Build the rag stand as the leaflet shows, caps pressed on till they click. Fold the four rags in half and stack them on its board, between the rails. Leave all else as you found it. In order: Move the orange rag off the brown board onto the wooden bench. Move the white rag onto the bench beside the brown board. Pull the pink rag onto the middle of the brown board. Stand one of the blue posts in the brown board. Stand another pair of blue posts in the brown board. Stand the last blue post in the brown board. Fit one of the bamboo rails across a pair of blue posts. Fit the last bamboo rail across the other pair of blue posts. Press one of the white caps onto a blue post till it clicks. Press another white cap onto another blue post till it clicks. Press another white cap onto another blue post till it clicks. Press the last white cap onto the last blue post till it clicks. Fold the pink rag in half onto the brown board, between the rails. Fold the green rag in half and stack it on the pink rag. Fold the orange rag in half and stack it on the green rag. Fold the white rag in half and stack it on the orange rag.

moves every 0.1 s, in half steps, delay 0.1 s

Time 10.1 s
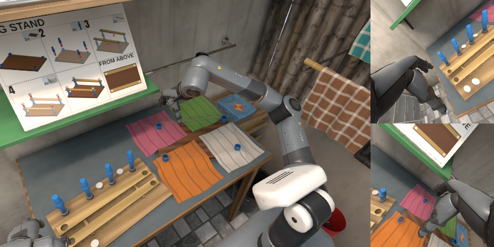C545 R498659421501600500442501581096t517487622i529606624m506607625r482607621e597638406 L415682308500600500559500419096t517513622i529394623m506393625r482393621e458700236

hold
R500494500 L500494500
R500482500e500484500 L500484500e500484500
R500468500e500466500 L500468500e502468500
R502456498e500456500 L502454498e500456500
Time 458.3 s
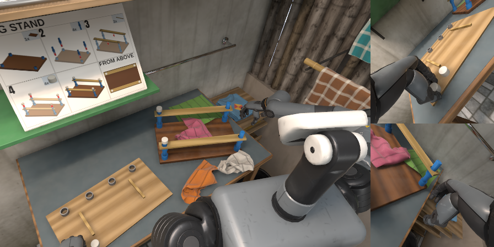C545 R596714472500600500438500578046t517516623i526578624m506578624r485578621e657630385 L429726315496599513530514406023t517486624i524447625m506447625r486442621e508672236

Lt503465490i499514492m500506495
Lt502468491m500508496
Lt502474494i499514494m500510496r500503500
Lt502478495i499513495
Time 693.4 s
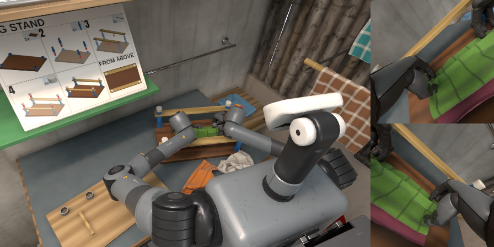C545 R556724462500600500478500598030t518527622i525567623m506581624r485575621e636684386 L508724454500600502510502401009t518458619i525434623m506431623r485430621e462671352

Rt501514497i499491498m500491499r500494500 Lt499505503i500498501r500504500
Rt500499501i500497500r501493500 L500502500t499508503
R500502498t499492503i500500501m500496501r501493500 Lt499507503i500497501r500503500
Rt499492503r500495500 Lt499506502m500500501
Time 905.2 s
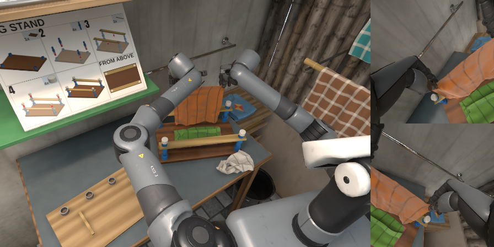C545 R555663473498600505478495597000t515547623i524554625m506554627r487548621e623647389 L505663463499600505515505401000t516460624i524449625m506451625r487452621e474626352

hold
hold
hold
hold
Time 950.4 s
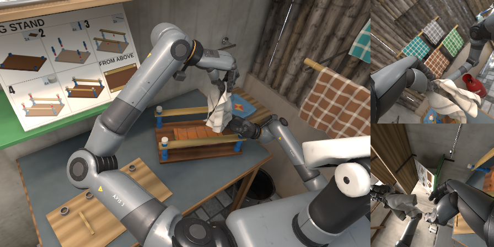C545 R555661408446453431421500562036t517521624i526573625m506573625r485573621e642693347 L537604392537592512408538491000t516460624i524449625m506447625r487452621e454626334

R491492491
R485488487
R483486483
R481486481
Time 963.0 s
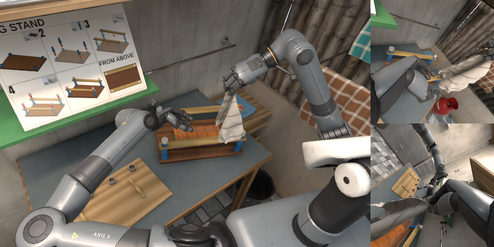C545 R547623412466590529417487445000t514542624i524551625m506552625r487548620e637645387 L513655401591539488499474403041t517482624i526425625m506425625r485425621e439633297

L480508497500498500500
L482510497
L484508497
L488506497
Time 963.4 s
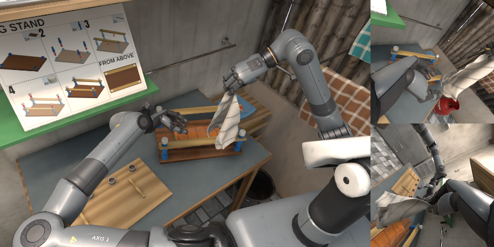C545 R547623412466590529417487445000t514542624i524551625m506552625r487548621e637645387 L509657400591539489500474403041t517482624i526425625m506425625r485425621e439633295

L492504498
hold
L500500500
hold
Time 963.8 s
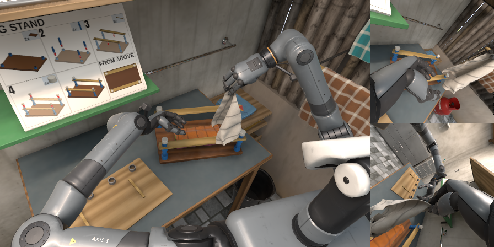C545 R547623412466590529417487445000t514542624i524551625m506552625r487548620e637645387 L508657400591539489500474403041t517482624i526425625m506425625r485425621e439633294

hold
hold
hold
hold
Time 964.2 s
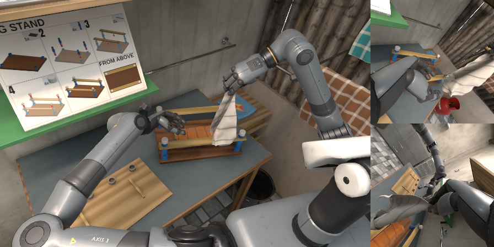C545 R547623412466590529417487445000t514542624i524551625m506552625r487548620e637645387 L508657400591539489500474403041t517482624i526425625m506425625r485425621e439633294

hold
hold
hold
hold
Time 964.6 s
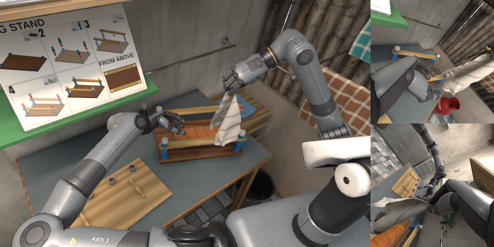C545 R547623412466590529417487445000t514542624i524551625m506552625r487548621e637645387 L508657400591539489500474403041t517482624i526425625m506425625r485425621e439633294

hold
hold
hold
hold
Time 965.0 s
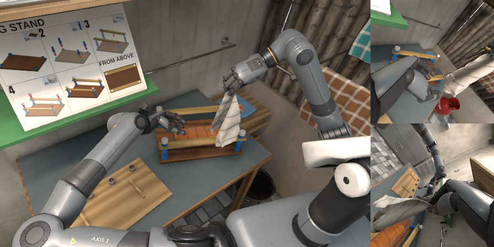C545 R547623412466590529417487445000t514542624i524551625m506552625r487548621e637645387 L508657400591539489500474403041t517482624i526425625m506425625r485425621e439633294

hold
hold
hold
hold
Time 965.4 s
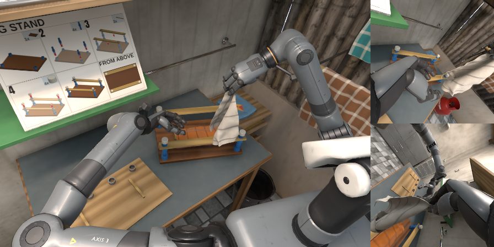C545 R547623412466590529417487445000t514542624i524551625m506552625r487548620e637645387 L508657400591539489500474403041t517482624i526425625m506425625r485425621e439633294

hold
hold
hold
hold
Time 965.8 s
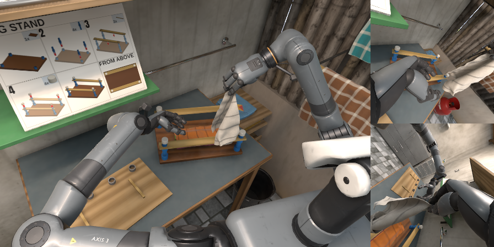C545 R547623412466590529417487445000t514542624i524551625m506552625r487548621e637645387 L508657400591539489500474403041t517482624i526425625m506425625r485425621e439633294

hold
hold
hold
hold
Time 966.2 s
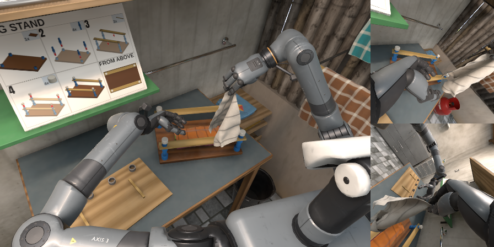C545 R547623412466590529417487445000t514542624i524551625m506552625r487548621e637645387 L508657400591539489500474403041t517482624i526425625m506425625r485425621e439633294

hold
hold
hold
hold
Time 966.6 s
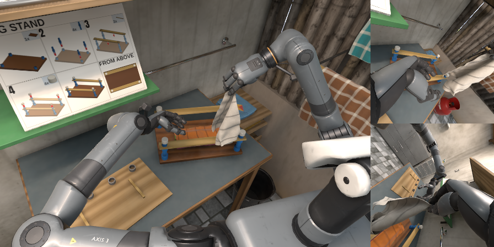C545 R547623412466590529417487445000t514542624i524551625m506552625r487548621e637645387 L508657400591539489500474403041t517482624i526425625m506425625r485425621e439633294

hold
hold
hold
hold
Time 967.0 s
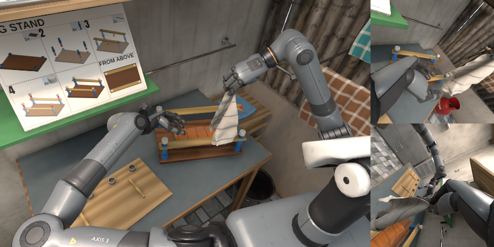C545 R547623412466590529417487445000t514542624i524551625m506552625r487548621e637645387 L508657400591539489500474403041t517482624i526425625m506425625r485425621e439633294

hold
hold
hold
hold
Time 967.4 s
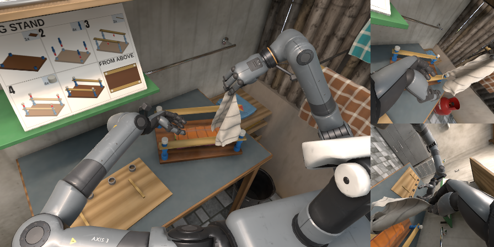C545 R547623412466590529417487445000t514542624i524551625m506552625r487548621e637645387 L508657400591539489500474403041t517482624i526425625m506425625r485425621e439633294

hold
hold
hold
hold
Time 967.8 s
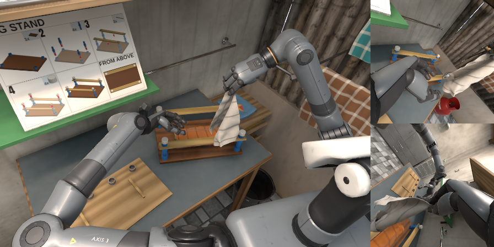C545 R547623412466590529417487445000t514542624i524551625m506552625r487548621e637645387 L508657400591539489500474403041t517482624i526425625m506425625r485425621e439633294

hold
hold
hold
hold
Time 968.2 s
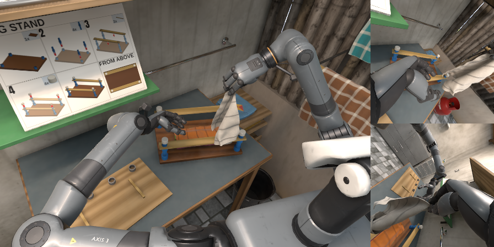C545 R547623412466590529417487445000t514542624i524551625m506552625r487548621e637645387 L508657400591539489500474403041t517482624i526425625m506425625r485425621e439633294

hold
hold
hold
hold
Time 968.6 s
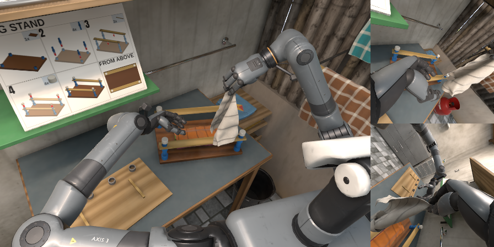C545 R547623412466590529417487445000t514542624i524551625m506552625r487548621e637645387 L508657400591539489500474403041t517482624i526425625m506425625r485425621e439633294

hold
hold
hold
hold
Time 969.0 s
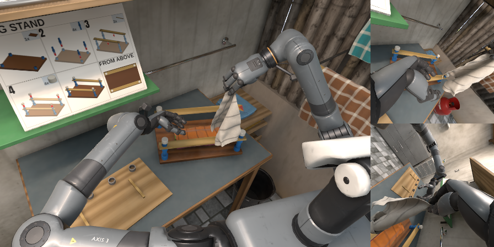C545 R547623412466590529417487445000t514542624i524551625m506552625r487548621e637645387 L508657400591539489500474403041t517482624i526425625m506425625r485425621e439633294

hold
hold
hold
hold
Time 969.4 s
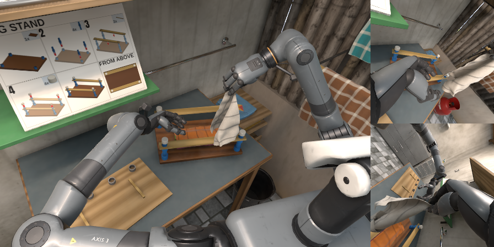C545 R547623412466590529417487445000t514542624i524551625m506552625r487548621e637645387 L508657400591539489500474403041t517482624i526425625m506425625r485425621e439633294

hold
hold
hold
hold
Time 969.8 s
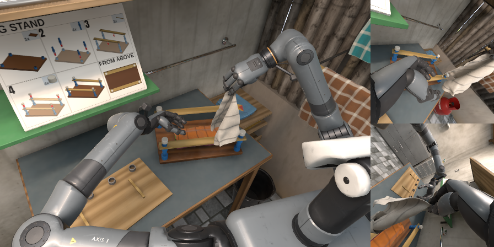C545 R547623412466590529417487445000t514542624i524551625m506552625r487548621e637645387 L508657400591539489500474403041t517482624i526425625m506425625r485425621e439633294

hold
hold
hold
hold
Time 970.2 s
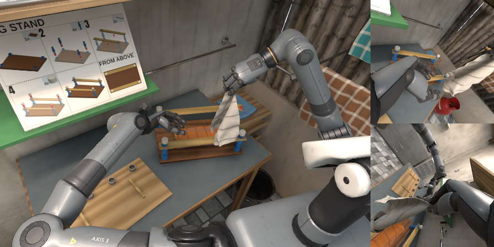C545 R547623412466590529417487445000t514542624i524551625m506552625r487548621e637645387 L508657400591539489500474403041t517482624i526425625m506425625r485425621e439633294

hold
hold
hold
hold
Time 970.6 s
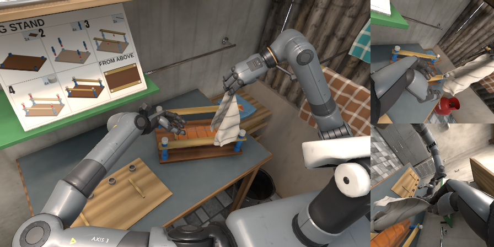C545 R547623412466590529417487445000t514542624i524551625m506552625r487548621e637645387 L508657400591539489500474403041t517482624i526425625m506425625r485425621e439633294

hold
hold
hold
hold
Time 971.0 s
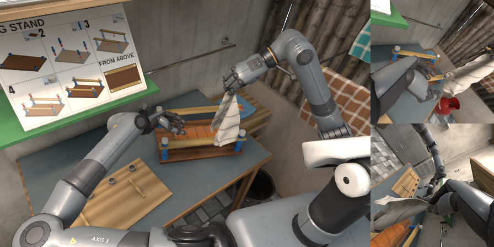C545 R547623412466590529417487445000t514542624i524551625m506552625r487548621e637645387 L508657400591539489500474403041t517482624i526425625m506425625r485425621e439633294

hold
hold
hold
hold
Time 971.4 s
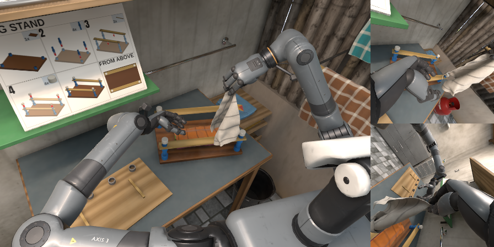C545 R547623412466590529417487445000t514542624i524551625m506552625r487548621e637645387 L508657400591539489500474403041t517482624i526425625m506425625r485425621e439633294

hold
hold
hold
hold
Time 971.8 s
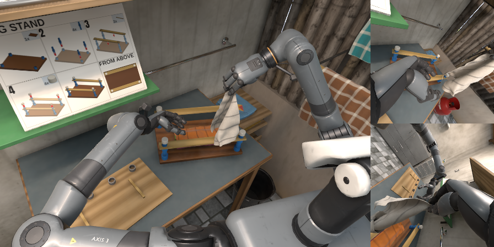C545 R547623412466590529417487445000t514542624i524551625m506552625r487548621e637645387 L508657400591539489500474403041t517482624i526425625m506425625r485425621e439633294

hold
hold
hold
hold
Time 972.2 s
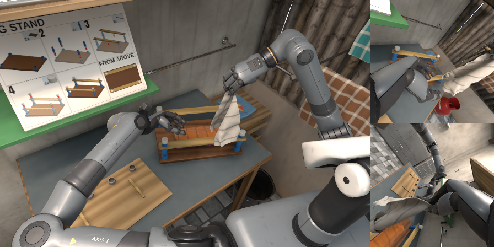C545 R547623412466590529417487445000t514542624i524551625m506552625r487548621e637645387 L508657400591539489500474403041t517482624i526425625m506425625r485425621e439633294

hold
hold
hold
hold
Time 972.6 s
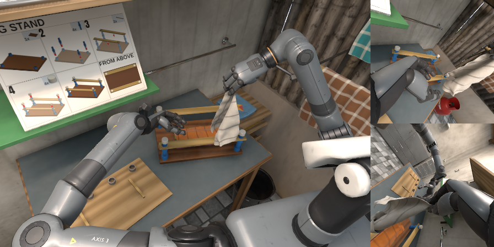C545 R547623412466590529417487445000t514542624i524551625m506552625r487548621e637645387 L508657400591539489500474403041t517482624i526425625m506425625r485425621e439633294

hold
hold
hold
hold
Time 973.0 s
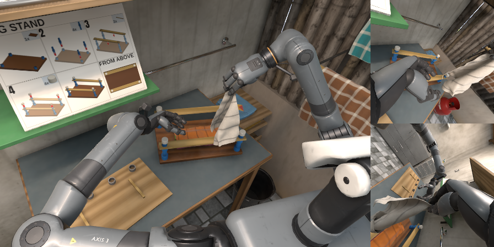C545 R547623412466590529417487445000t514542624i524551625m506552625r487548621e637645387 L508657400591539489500474403041t517482624i526425625m506425625r485425621e439633294

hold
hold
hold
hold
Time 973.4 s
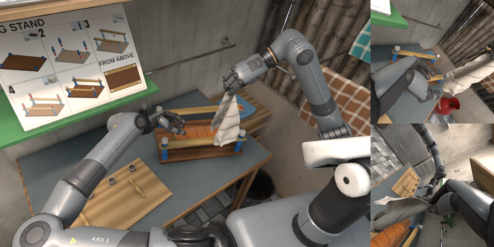C545 R547623412466590529417487445000t514542624i524551625m506552625r487548621e637645387 L508657400591539489500474403041t517482624i526425625m506425625r485425621e439633294

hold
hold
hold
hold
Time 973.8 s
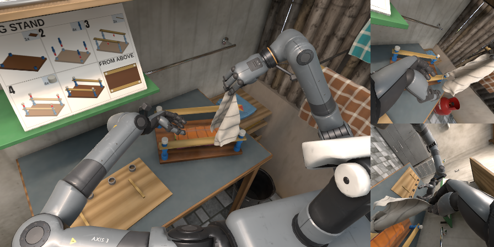C545 R547623412466590529417487445000t514542624i524551625m506552625r487548621e637645387 L508657400591539489500474403041t517482624i526425625m506425625r485425621e439633294

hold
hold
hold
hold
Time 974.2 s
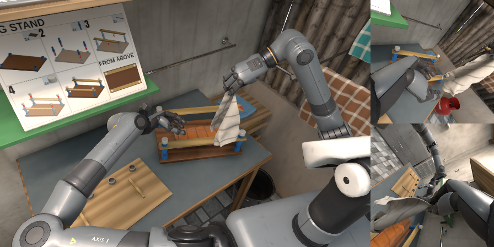C545 R547623412466590529417487445000t514542624i524551625m506552625r487548621e637645387 L508657400591539489500474403041t517482624i526425625m506425625r485425621e439633294

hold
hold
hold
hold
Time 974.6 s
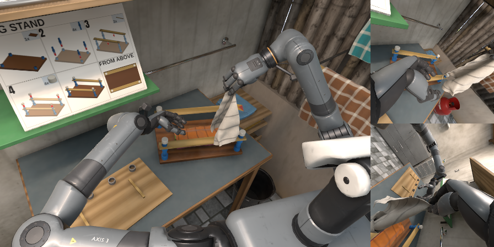C545 R547623412466590529417487445000t514542624i524551625m506552625r487548621e637645387 L508657400591539489500474403041t517482624i526425625m506425625r485425621e439633294

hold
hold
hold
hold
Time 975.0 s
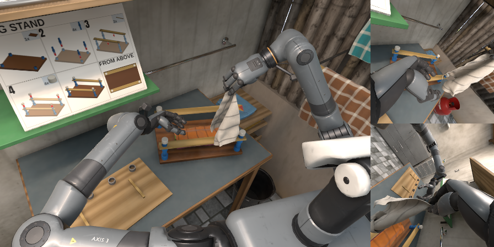C545 R547623412466590529417487445000t514542624i524551625m506552625r487548621e637645387 L508657400591539489500474403041t517482624i526425625m506425625r485425621e439633294

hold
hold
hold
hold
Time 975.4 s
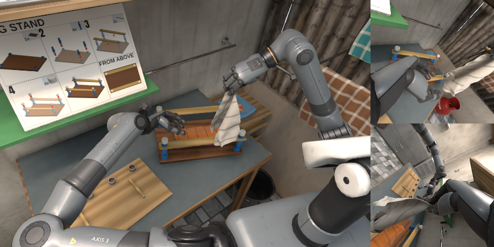C545 R547623412466590529417487445000t514542624i524551625m506552625r487548621e637645387 L508657400591539489500474403041t517482624i526425625m506425625r485425621e439633294

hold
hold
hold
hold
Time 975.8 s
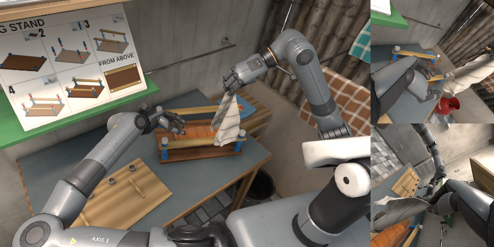C545 R547623412466590529417487445000t514542624i524551625m506552625r487548621e637645387 L508657400591539489500474403041t517482624i526425625m506425625r485425621e439633294

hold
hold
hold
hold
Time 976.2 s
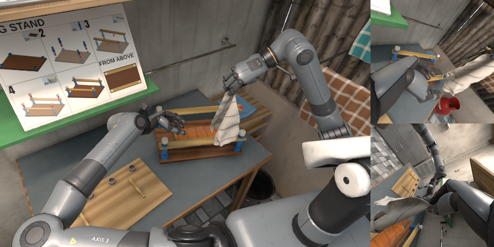C545 R547623412466590529417487445000t514542624i524551625m506552625r487548621e637645387 L508657400591539489500474403041t517482624i526425625m506425625r485425621e439633294

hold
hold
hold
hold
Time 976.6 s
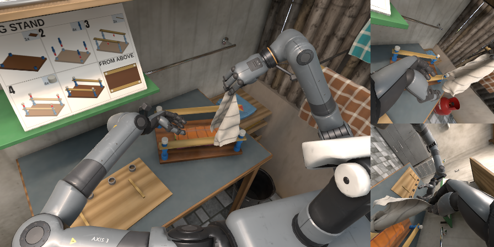C545 R547623412466590529417487445000t514542624i524551625m506552625r487548621e637645387 L508657400591539489500474403041t517482624i526425625m506425625r485425621e439633294

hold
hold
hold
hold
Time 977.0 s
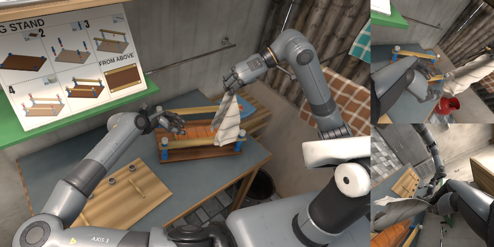C545 R547623412466590529417487445000t514542624i524551625m506552625r487548621e637645387 L508657400591539489500474403041t517482624i526425625m506425625r485425621e439633294

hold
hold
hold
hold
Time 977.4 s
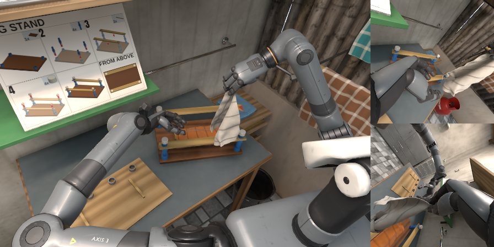C545 R547623412466590529417487445000t514542624i524551625m506552625r487548621e637645387 L508657400591539489500474403041t517482624i526425625m506425625r485425621e439633294

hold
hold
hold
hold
